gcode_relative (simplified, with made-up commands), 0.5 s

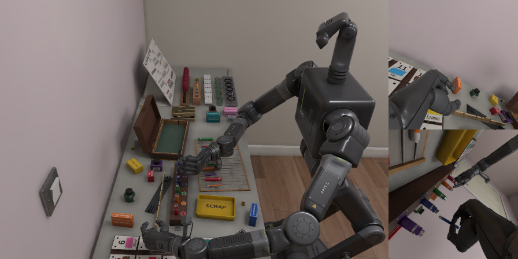R 565 80 135, 100 0 0, 0 100 -6, 0, tips 18 37 106, 19 53 108, 6 45 63, -10 43 56, -22 42 51. L 631 335 93, 26 -90 -34, -96 -27 0, 12, tips 15 -28 125, 15 -66 125, 6 -43 74, -10 -41 66, -21 -39 60. Base. Camera 493 1087 980, 0 -83 -56, -100 -2 2

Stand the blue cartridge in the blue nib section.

T1 G91 G1 X-0.2 Y2.9 Z-5.3 A1.9 B8.5 C0.1 S0.0
T2 G91 G1 X0.0 Y0.0 Z0.0 A0.0 B0.0 C0.0 S11.3
